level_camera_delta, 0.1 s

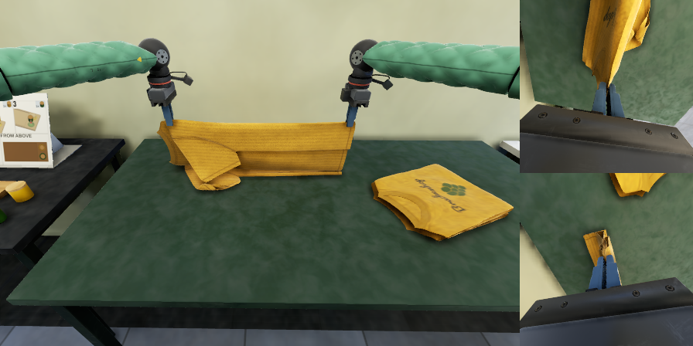R 309 338 758, 0 100 -1, 0 -1 -100, 3. L -309 335 759, 0 100 0, 0 0 -100, 4. Base. Head 0 36. Camera 564, 0 59 81, 100 0 0

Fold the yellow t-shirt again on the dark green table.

R501489518500500500499 L499490518500500500498 B500500500
